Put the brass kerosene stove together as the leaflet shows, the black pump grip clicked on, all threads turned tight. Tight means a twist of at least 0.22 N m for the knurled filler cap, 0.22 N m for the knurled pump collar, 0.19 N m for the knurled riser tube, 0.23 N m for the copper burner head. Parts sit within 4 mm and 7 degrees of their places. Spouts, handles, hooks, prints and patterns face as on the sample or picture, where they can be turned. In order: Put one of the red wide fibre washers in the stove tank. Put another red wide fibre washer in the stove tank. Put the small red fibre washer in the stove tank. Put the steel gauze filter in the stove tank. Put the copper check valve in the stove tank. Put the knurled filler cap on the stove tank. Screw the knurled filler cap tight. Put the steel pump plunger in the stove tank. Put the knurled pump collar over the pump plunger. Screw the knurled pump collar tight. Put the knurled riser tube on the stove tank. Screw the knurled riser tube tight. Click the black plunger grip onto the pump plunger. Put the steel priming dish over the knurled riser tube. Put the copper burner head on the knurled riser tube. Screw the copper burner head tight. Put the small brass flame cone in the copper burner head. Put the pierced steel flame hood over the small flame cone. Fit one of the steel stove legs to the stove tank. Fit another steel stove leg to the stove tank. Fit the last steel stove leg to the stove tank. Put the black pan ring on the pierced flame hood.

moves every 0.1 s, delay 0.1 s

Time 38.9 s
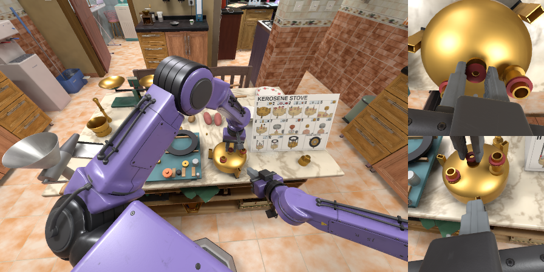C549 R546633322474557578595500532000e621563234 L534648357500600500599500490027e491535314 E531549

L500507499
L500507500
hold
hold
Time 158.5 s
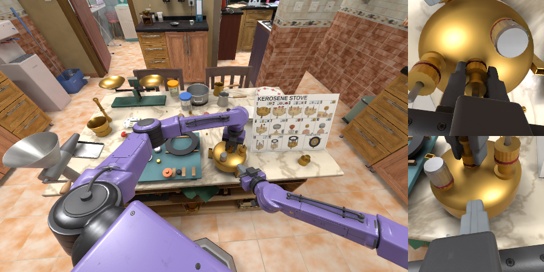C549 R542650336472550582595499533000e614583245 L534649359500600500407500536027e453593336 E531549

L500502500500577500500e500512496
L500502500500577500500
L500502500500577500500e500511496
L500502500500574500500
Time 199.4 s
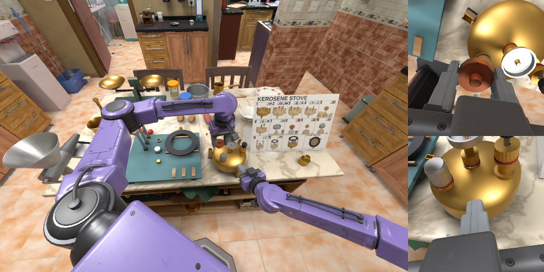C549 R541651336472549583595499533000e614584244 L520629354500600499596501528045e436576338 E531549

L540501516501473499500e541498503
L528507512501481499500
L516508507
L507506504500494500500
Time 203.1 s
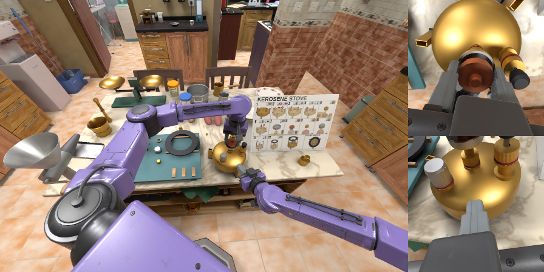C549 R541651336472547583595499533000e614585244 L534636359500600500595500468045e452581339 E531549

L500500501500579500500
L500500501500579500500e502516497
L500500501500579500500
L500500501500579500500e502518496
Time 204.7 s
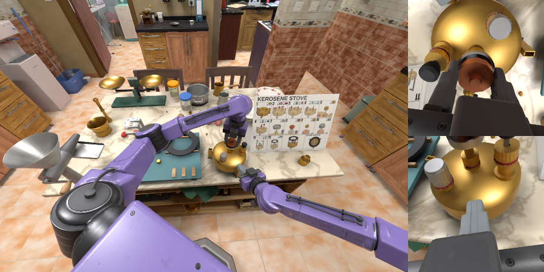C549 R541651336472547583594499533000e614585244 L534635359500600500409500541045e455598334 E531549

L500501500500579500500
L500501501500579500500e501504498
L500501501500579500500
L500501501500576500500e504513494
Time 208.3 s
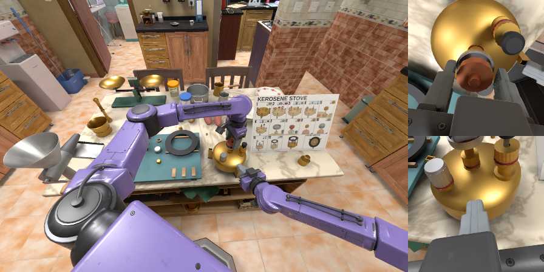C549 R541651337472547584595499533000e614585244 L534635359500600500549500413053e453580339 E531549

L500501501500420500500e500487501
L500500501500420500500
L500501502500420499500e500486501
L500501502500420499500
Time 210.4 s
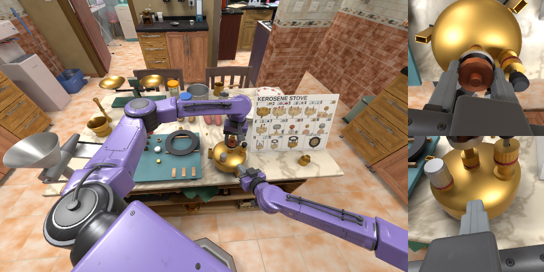C549 R541651336472547583594499533000e614585244 L534636359500600500597500475044e452576339 E531549

L501501501500580500500e499517498
L501501501500580500500
L501501501500580500500e501516498
L501501501500581500500
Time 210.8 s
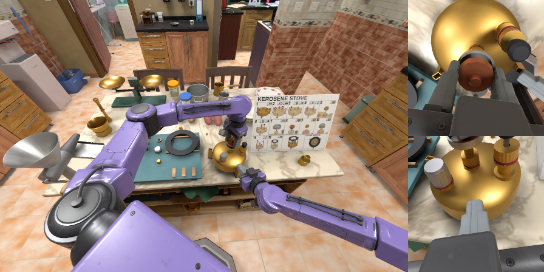C549 R542651336472547583595499533000e615585244 L534636359500600500548500412044e452580339 E531549

L501501501500581500500e501517497
L501501501500581500500
L501501501500580500500e502516497
L501501500500580500500
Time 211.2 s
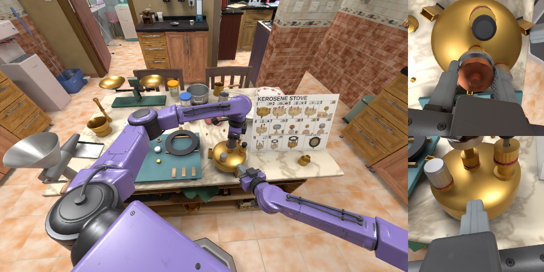C549 R542651336472547583595499533000e614585244 L534636359500600500468500405044e453585338 E531549

L501501500500580500500e503515497
L501501500500580500500
L501501500500581500500e504516496
L501501500500580500500
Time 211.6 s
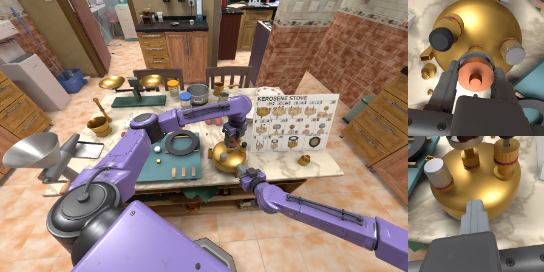C549 R541650336472547583594499533000e614585244 L534636359500600500409500459044e453589337 E531549

L501501500500581500500e504517495
L501501500500580500500
L500501500500580500500e504517494
L500501500500580500500
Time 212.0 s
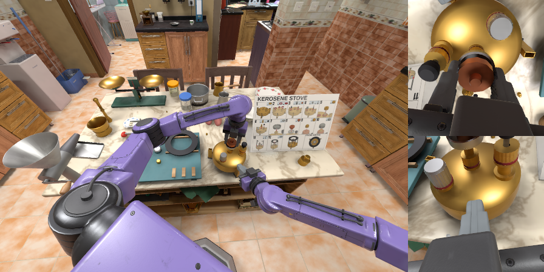C549 R541650336472547583594499533000e614585244 L534636359500600500408500539044e454593336 E531549

L500501500500581500500e505516494
L500501500500581500500e505516494
L500501500500581500500
L500501500500576500500e505516493
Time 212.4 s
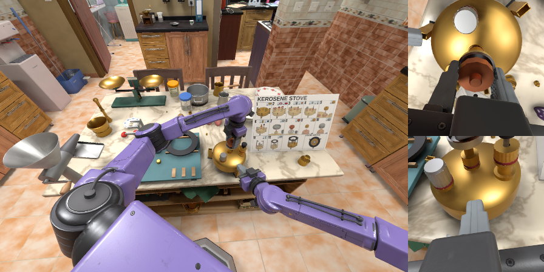C549 R541651336472547583594499533000e614585244 L534636359500600500466500594044e455598335 E531549

L500501501500557500500
L500501501500535500500
hold
hold
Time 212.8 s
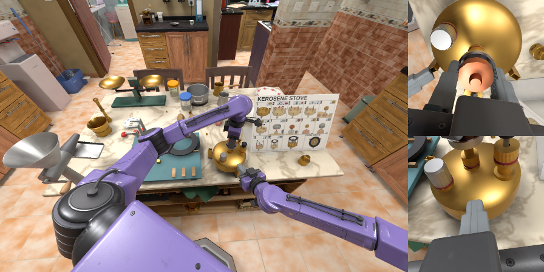C549 R541650336472547583594499533000e614585244 L534636359500600500528500596044e457601333 E531549

hold
hold
L500501501500500500510
L500501501500500500509
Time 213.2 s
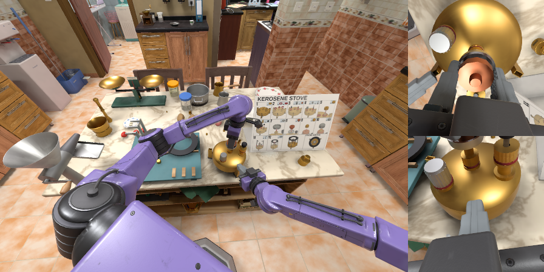C549 R541651337472547583594499533000e614585244 L534636359500600500536500593044e457601333 E531549

L500501501500496500500
L500501501500478500500
L500501502500456500500e496492504
L500501502500437500500
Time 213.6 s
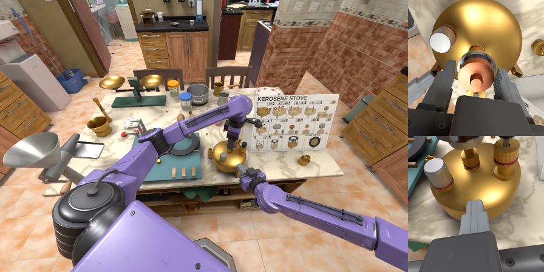C549 R542651337472547584594499533000e614585244 L534636359500600500532500595053e457601333 E531549

L500501502500427500500e495488505
L500501501500423500500
L500501501500422500500e497487505
L500501501500422500500
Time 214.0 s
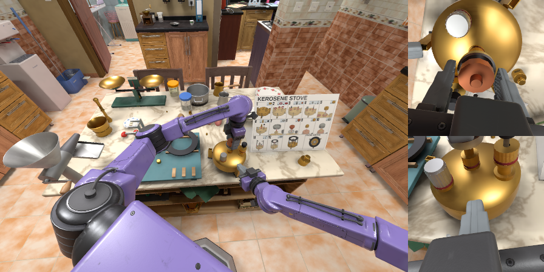C549 R541650337472547583594499533000e614585244 L534636359500600500466500594053e455597335 E531549

L501501502500422500500e497488504
L500501502500421500500
L500501502500421500500e497487504
L500501502500421500500
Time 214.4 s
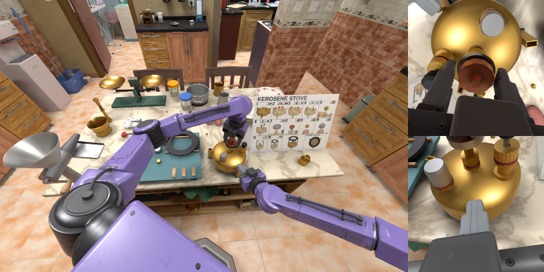C549 R541651337472547584594499533000e614585244 L534636359500600501409500541053e454593336 E531549

L500501501500422500500e498489503
L501500502500422499500
L500501501500422499500e498488503
L500500502500421500500
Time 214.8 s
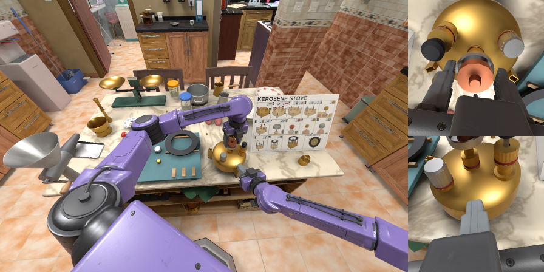C549 R541651337472547584594499533000e614585244 L534636359499600501407500462053e453589337 E531549

L500501501499421500500e499487503
L501501502499421500500
L501501502499422500500e499488502
L500501502500422500500
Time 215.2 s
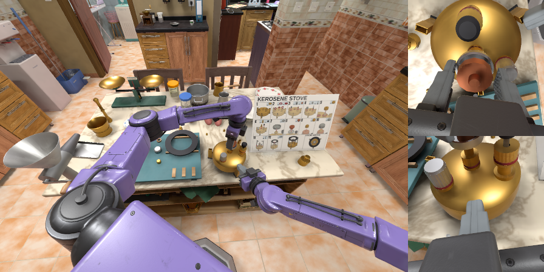C549 R541651337472547584594499533000e614585244 L534636359500600500463500407053e453585338 E531549

L500501501500422500500e500487502
L500501501500422500500
L500501501500421500500e498489501
L500501502500421500500
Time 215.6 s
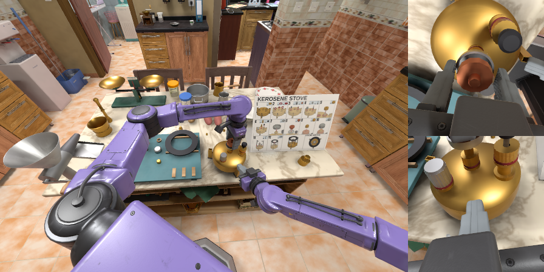C549 R541651337472547584595499533000e614585244 L534636359500600500541500409053e453581339 E531549

L500501502500421500500e499487501
L501501502500422499500
L501501502500425499500e500486501
L500501502499444499500
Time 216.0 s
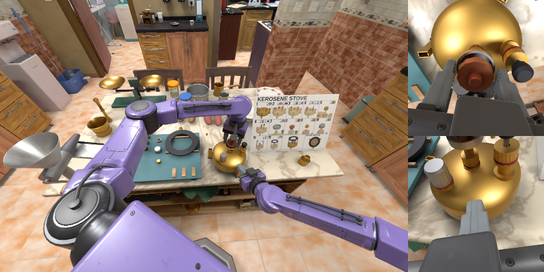C549 R541651337472547584595499533000e614585244 L534636359500600500591501458053e453576340 E531549

L500501501499466500500
hold
L500501501500495500484
hold
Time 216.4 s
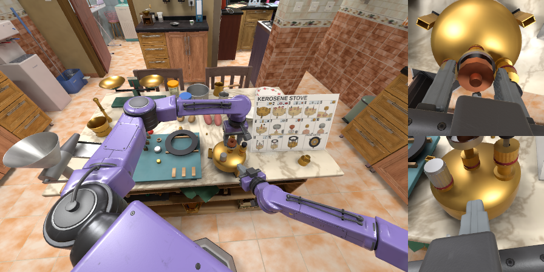C549 R541650337472547584595499533000e614585244 L534636359500600500599500513053e453573340 E531549

hold
L500501502500500500500
L500501502500504500500
L500501502500523500500e501506500
L500501502500545500490
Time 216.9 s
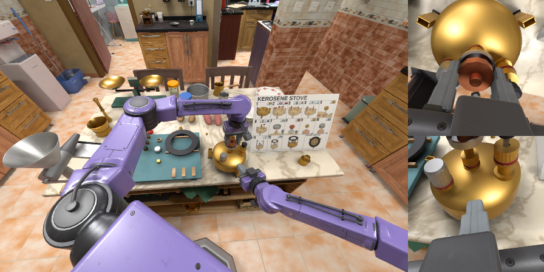C549 R541650337472547584595499533000e614585244 L534636359500600500599500515045e452573340 E531549

L500501502500564500500e499515499
L500501502500574500500
L501501502500578500500e501515499
L501501502500579500500e502514499
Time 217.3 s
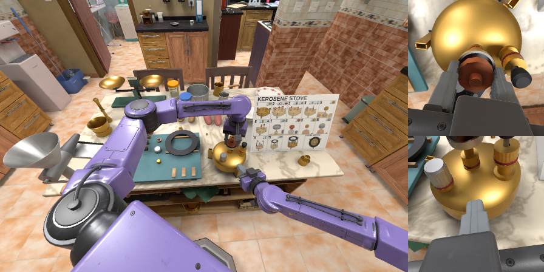C549 R541651337472547583595499533000e614585244 L534636359500600500593500464045e452577339 E531549

L501501501500579500500e500517498
L501501501500580500500
L501501501500580500500e502516498
L501501501500580500500
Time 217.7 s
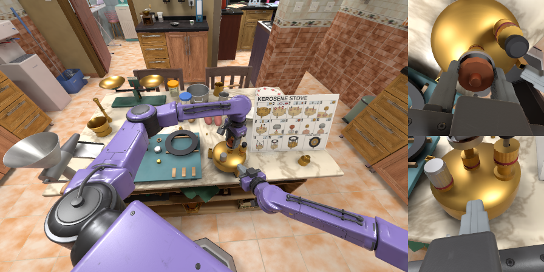C549 R542651336472547583595499533000e614585244 L534636359500600500538500408045e452581339 E531549

L501501501500580500500e502517497
L501501501500580500500
L501501500500580500500e502515497
L501501500500580500500
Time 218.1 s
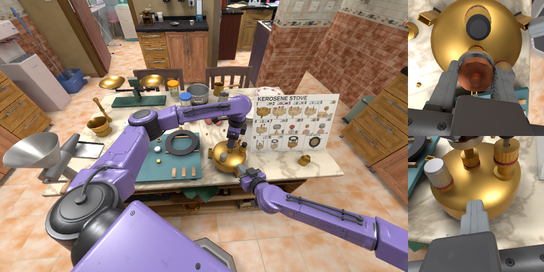C549 R542651336472547583595499533000e614585244 L534636359500600500459500409045e453585338 E531549

L501501500500580500500e502516496
L501501500500580500500
L501501500500580500500e503517495
L501501500500580500500
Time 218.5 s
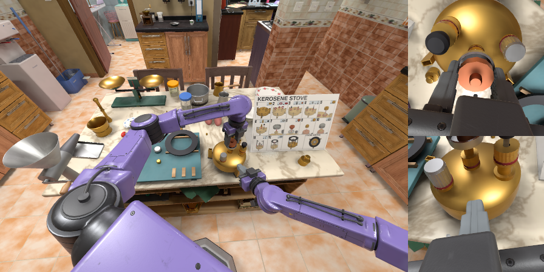C549 R541651336472547583594499533000e614585244 L534636359500600500405500468045e453589337 E531549

L501501500500580500500e503516495
L501501500500580500500
L500501500500580500500e503516495
L500501500500576500500
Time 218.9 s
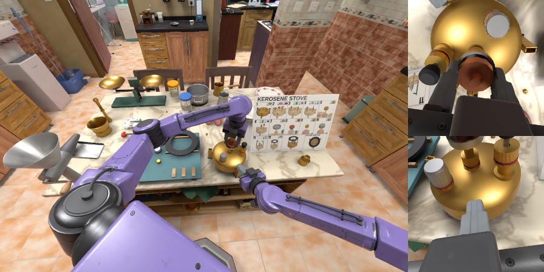C549 R541651336472547583594499533000e614585244 L534636359500600500412500547045e454594336 E531549

L500501500500557500500
L500501500500535500500
hold
hold
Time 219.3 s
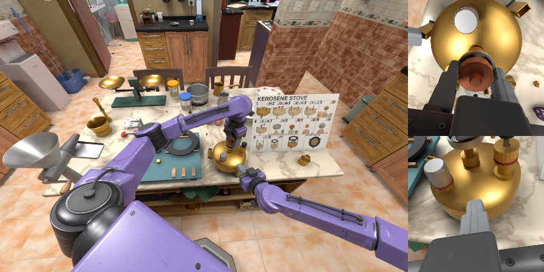C549 R541650336472547583594499533000e614585244 L534636359500600500459500591045e455597335 E531549

hold
hold
L500501500500509500500e501505498
L500501500500516500500
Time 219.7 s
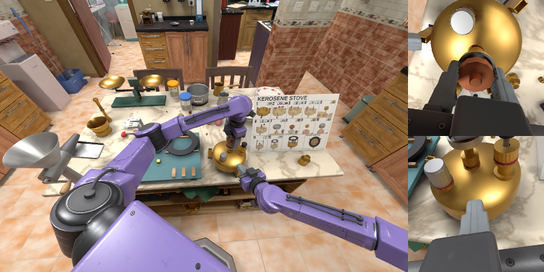C549 R541650336472547583594499533000e614585244 L534636359500600500463500593045e455597335 E531549

L500501500500523500500
L500501500500525500500
L499501500500520500500
hold
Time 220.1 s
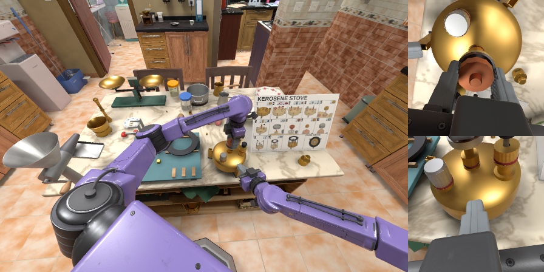C549 R541650336472547583594499533000e614585244 L534636359500600500480500598045e455598334 E531549

L499501501500507500500
hold
hold
hold
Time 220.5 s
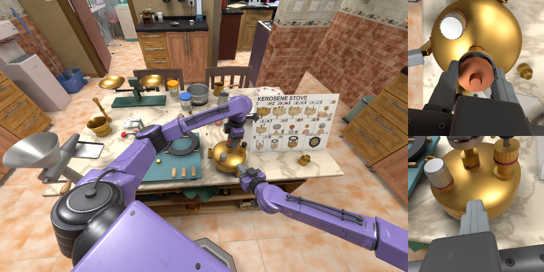C549 R541650336472547583594499533000e614585244 L534636359500600500489500599045e455598334 E531549

L499501501500511500500e501505498
L499501501500519500500
L499501501500520500500
hold
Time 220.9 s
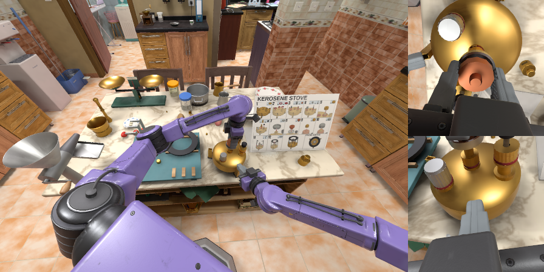C549 R541650337472547583594499533000e614585244 L534636359500600500499500600045e456599334 E531549

hold
hold
hold
hold
